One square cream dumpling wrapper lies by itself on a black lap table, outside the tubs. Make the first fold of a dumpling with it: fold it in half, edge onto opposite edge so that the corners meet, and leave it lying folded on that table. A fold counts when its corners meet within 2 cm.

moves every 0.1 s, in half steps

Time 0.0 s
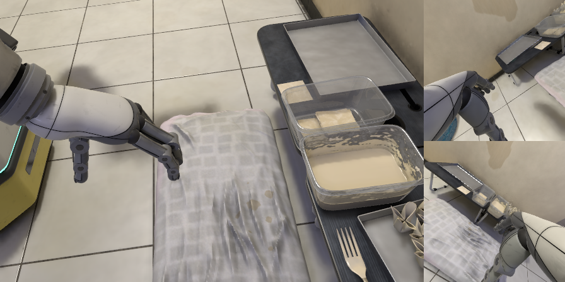C547 R466591324500600500599500512104t509490633i525612635m507613635r489613631e388561250 L458585475500600500401500488104t509510633i525388635m506387635r489387631e374580521

R500498500 L500498500
Ri499500500m500498500
Ri497500500m499479498r500489501
R498498500i494500500m498453484r499455493 L498498500
Ri493500499m500441458r499436468
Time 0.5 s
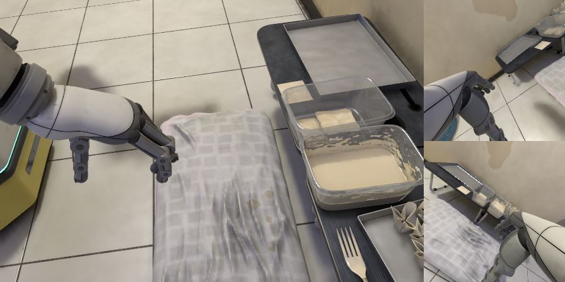C547 R466591324500600500599500512095t509490633i522612635m505590632r488597632e389561250 L458585475500600500401500488104t509510633i525388635m506387635r489387631e374580521

Rm501457453r500445443
Rm502481466r501474448
Rr501494475
Rm500499493r501499493
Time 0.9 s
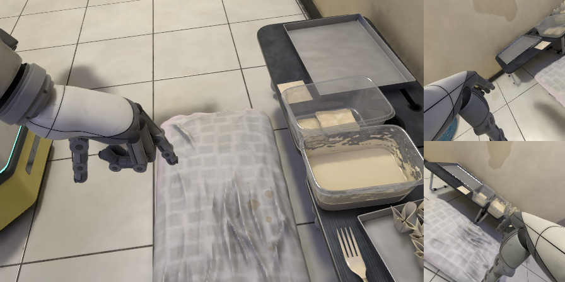C547 R466591324500600500599500512073t509490633i517612634m507547585r489543575e388561250 L458585475500600500401500488104t509510633i525388635m506387635r489387631e374580521

Rm500500495r501500497
Rt500503501i499493502
R504500509500500498500t501507501i499490502r500501498
R508504521t502510501i500487501
